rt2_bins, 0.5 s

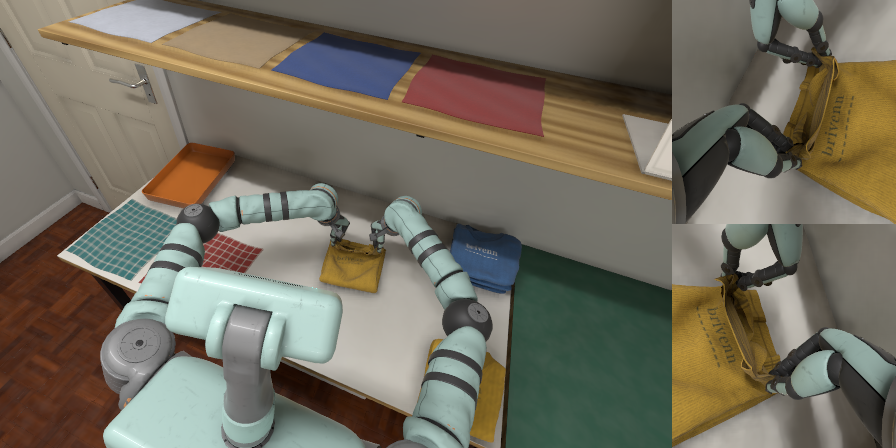R 668 -37 862, -17 -13 -98, 75 63 -21, 0, tips 13 31 106, 18 42 106, 4 44 106. L 637 85 861, -20 7 -98, -92 32 21, 0, tips 13 -31 105, 18 -42 105, 4 -39 103. Base. Camera 26 -126 1641, 64 22 -74, 38 -92 5

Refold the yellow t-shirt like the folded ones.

0 132 129 117 126 129 129 255 128 128 128 128 128 128 128 128 128 132 129 118 128 131 128 255 128 128 128 128 128 128 128 128 128 128 128 128
